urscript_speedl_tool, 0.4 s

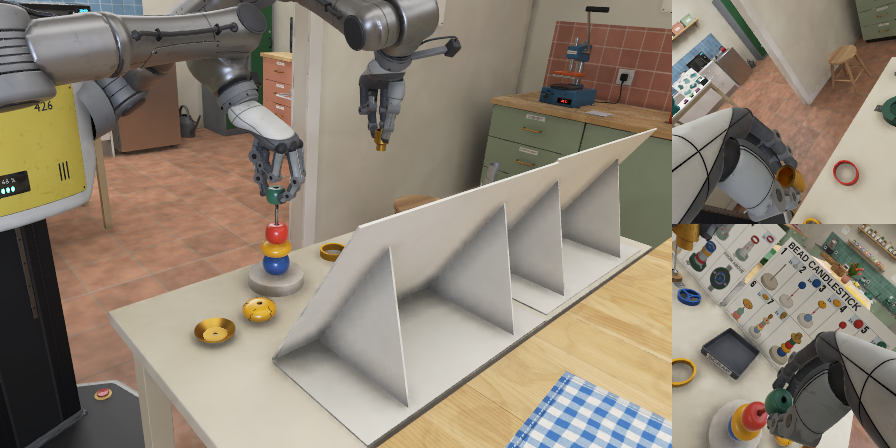R -82 298 802, 0 100 0, 86 0 -51, 25, tips 15 27 134, 26 68 135, 6 68 135, -11 47 60. L 98 224 953, 1 100 0, 27 0 -96, 20, tips 15 -29 134, 27 -64 136, 7 -65 135, -11 -47 60. Base. Camera 473, 2 40 92, 100 -5 0

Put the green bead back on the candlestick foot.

speedl(in_tool([0.001, 0.000, 0.022, 0.00, 0.00, 0.00]), a=5) # right
rq_move(231) # right
set_thumb([-0.005, 0.001, -0.001]) # right
set_index([0.000, 0.000, 0.000]) # right
set_middle([0.000, 0.000, 0.000]) # right
set_ring([0.000, 0.000, 0.000]) # right
speedl(in_tool([0.000, 0.000, 0.000, 0.00, 0.00, 0.00]), a=5) # left
rq_move(242) # left
set_thumb([0.000, 0.002, 0.002]) # left
set_index([0.000, 0.000, 0.000]) # left
set_middle([0.000, 0.000, 0.000]) # left
set_ring([0.000, 0.000, 0.000]) # left
set_base([0.000, 0.000, 0.000])
